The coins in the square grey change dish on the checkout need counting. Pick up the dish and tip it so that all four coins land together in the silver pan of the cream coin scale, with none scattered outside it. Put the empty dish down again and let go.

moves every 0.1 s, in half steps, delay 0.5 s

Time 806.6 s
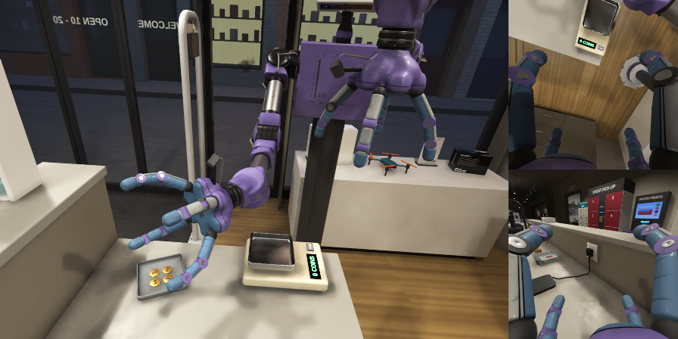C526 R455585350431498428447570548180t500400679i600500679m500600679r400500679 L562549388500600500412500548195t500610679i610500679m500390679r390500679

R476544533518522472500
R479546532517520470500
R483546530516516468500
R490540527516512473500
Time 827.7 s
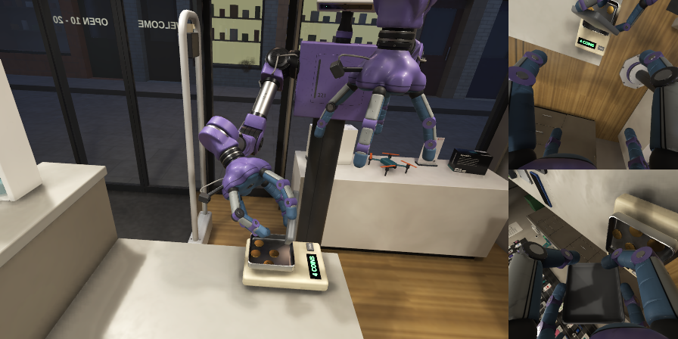C526 R515598376553558438564521574093t500456674i532500671m518569678r431482678 L562549388500600500412500548195t500610679i610500679m500390679r390500679

R444492493509504538500
R430496492509506538500
R419498491508506536500
R410502491508506536500
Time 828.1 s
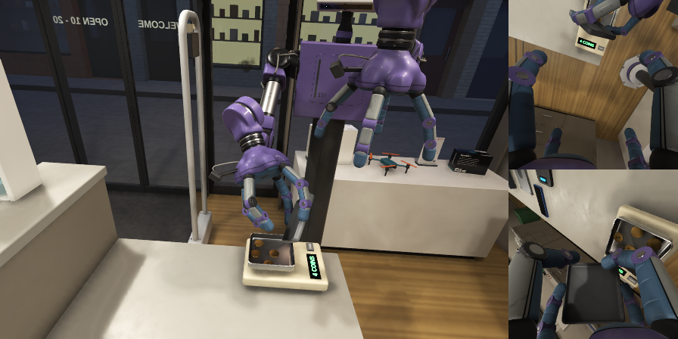C526 R516595376533573440558535574093t500456674i532500671m518569678r431482678 L562549388500600500412500548195t500610679i610500679m500390679r390500679

R404504492510506535500
R404508492510508535500
R404510493508508536500
R405512495508508536500
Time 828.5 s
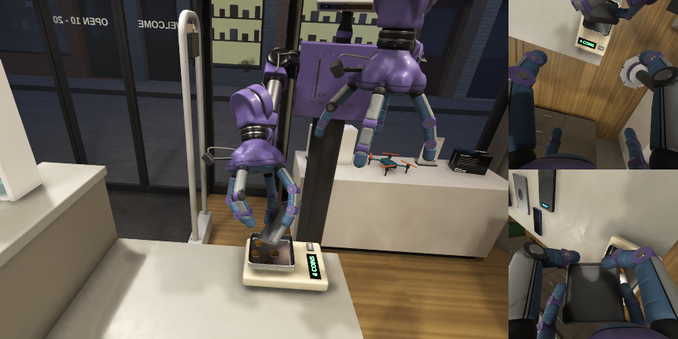C526 R504593374509582444550545574093t500456674i532500671m518569678r431482678 L562549388500600500412500548195t500610679i610500679m500390679r390500679

R405516495510508535500
R412526494510508535500
R419536496510508535500
R429548495510508537500
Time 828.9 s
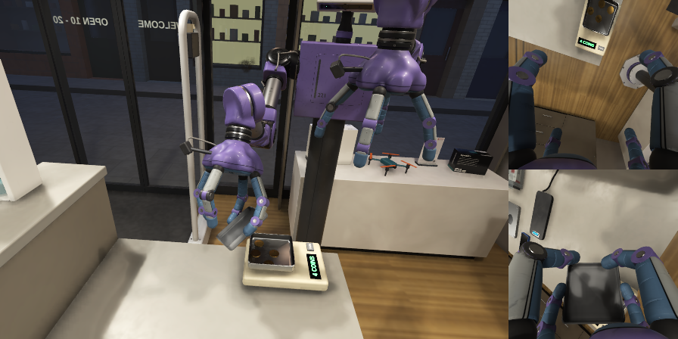C526 R483594373485585450541552575093t500456674i532500671m518569678r431482678 L562549388500600500412500548195t500610679i610500679m500390679r390500679

R440556494510508537500
R457562493510508535500
R471564494509508533500
R489562494508506527500
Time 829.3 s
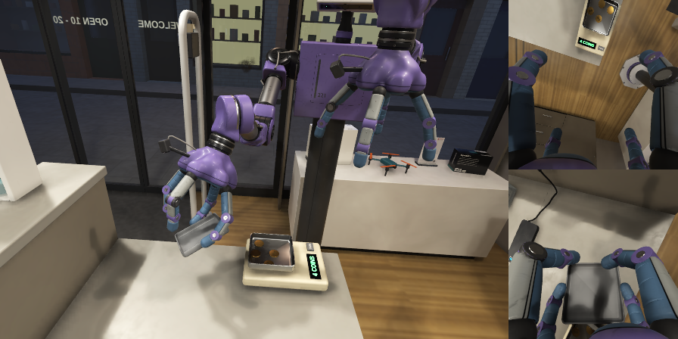C526 R462598372461582457531555577093t500456674i532500671m518569678r431482678 L562549388500600500412500548195t500610679i610500679m500390679r390500679

R497556495506504517500
R501546497502502508500
R500534500
R502524499
